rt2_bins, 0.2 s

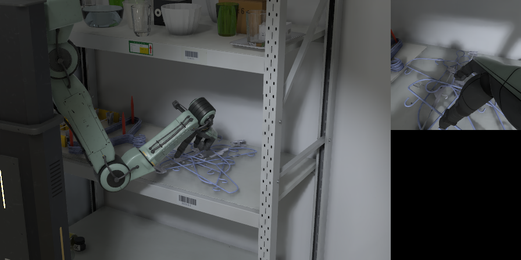R 537 -186 81, 2 50 -86, 98 -17 -7, 108, tips 19 -9 149, 30 116 152, 8 121 150, -13 48 79. Base. Camera -1274 -1101 901, 84 41 -35, 44 -90 -1

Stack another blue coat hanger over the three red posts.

0 127 130 124 128 128 128 16 128 128 128 128 128 128 128 128 128 128 128 128 128 128 128
